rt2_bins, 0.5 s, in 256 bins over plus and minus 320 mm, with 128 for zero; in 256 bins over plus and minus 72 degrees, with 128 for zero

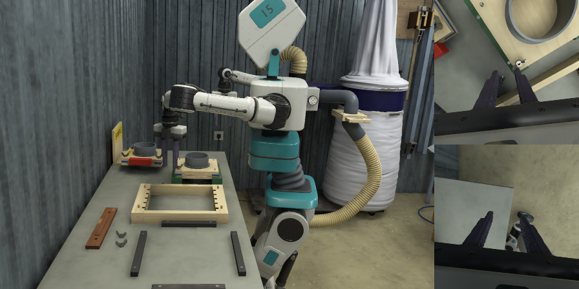R 310 -420 171, 0 0 -100, -98 -21 0, 60. L 455 77 92, -1 -1 -100, -98 21 1, 34. Base. Camera 47 1546 608, 14 -95 -27, -99 -16 4

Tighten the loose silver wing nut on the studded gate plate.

0 128 128 128 128 128 128 136 120 115 128 128 128 142 187 128 128 128
